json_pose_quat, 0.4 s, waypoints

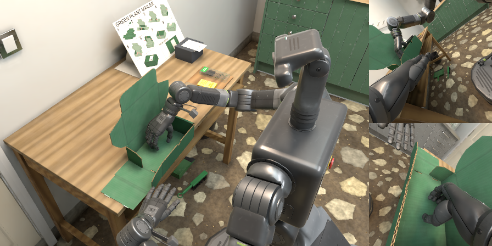R 481 -9 857, 0 0 -100, 31 95 0, 44, tips 15 17 124, 21 75 125, 4 78 125, -12 77 122, -28 79 109. L 309 242 821, 10 -26 -96, -22 94 -27, 30, tips 55 -104 74, 27 -144 97, 4 -153 102, -17 -145 97, -40 -123 85. Base. Camera -45 657 1767, 39 -61 -69, -85 -53 0
{"right": {"position": [0.481, -0.009, 0.857], "rotation": [0.002, 0.156, 0.988, 0.001], "gripper": 0.044, "thumb": [0.015, 0.017, 0.124], "index": [0.021, 0.075, 0.125], "middle": [0.004, 0.078, 0.125], "ring": [-0.012, 0.077, 0.122], "little": [-0.028, 0.079, 0.109]}, "left": {"position": [0.309, 0.242, 0.821], "rotation": [0.034, -0.116, 0.984, -0.134], "gripper": 0.030, "thumb": [0.055, -0.104, 0.074], "index": [0.027, -0.144, 0.097], "middle": [0.004, -0.153, 0.102], "ring": [-0.017, -0.145, 0.097], "little": [-0.040, -0.123, 0.085]}, "base": [0.000, 0.000, 0.000]}

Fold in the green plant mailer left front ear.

{"right": {"position": [0.480, -0.010, 0.842], "rotation": [-0.004, 0.156, 0.988, -0.011], "gripper": 0.046, "thumb": [0.015, 0.019, 0.124], "index": [0.022, 0.084, 0.126], "middle": [0.003, 0.078, 0.126], "little": [-0.028, 0.078, 0.109]}, "left": {"position": [0.381, 0.244, 0.824], "rotation": [0.034, -0.114, 0.984, -0.132], "index": [0.027, -0.143, 0.097], "middle": [0.004, -0.154, 0.101], "ring": [-0.017, -0.144, 0.098]}}
